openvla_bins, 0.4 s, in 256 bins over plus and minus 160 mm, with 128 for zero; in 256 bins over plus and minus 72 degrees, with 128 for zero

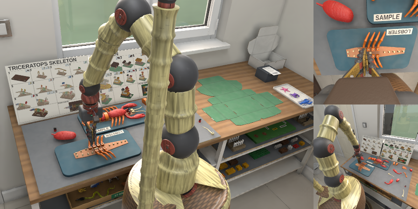R -295 153 1350, -9 82 56, 88 -20 44, 0. Base. Camera 1000, 9 -82 -56

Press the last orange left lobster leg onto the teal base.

182 101 166 128 128 128 50 128 128 128
